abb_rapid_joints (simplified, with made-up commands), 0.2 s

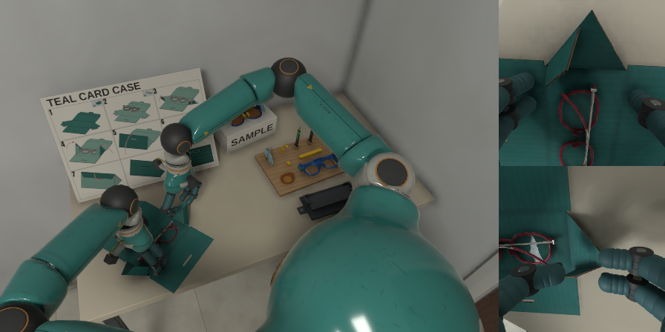R joints 128 49 -94 97 -73 70 -24, 503 -21 47, -2 12 -99, 10 -99 -12, 26, tips 0 -22 129, 12 21 131, -12 21 131. L joints 127 62 -99 109 -78 72 76, 485 135 22, -2 1 -100, 99 11 -2, 84, tips 0 51 145, 12 -50 147, -12 -50 146. Torso joints 362. Base. Camera 53 318 852, 37 -54 -76, -80 -60 3
T_ROB_R: MoveAbsJ [128.1,49.0,-93.7,97.4,-73.2,69.9,-23.8], v10, fine, tool0;
T_ROB_R: g_MoveTo 25.7;
T_ROB_R: Set_thumb [0.0,-21.9,129.2];
T_ROB_R: Set_index [11.5,21.0,130.7];
T_ROB_R: Set_middle [-11.5,20.8,130.6];
T_ROB_L: MoveAbsJ [126.8,62.5,-99.1,108.7,-78.4,72.0,75.5], v10, fine, tool0;
T_ROB_L: g_MoveTo 83.9;
T_ROB_L: Set_thumb [0.0,50.9,145.4];
T_ROB_L: Set_index [11.5,-50.1,146.8];
T_ROB_L: Set_middle [-11.5,-50.0,146.4];
Set_torso [362.0];
Set_base [0.0,0.0,0.0];

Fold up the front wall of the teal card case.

T_ROB_R: MoveAbsJ [129.4,49.6,-93.7,98.4,-72.9,70.8,-20.7], v50, fine, tool0;
T_ROB_R: g_MoveTo 23.9;
T_ROB_R: Set_thumb [0.0,-20.9,129.2];
T_ROB_R: Set_index [11.5,20.0,130.7];
T_ROB_R: Set_middle [-11.5,19.8,130.6];
T_ROB_L: MoveAbsJ [127.3,62.3,-98.6,108.1,-77.7,72.8,75.1], v40, fine, tool0;
T_ROB_L: g_MoveTo 87.0;
T_ROB_L: Set_thumb [0.0,52.9,145.4];
T_ROB_L: Set_index [11.5,-51.1,146.8];
T_ROB_L: Set_middle [-11.5,-52.0,146.4];
Set_base [0.0,0.1,0.0];
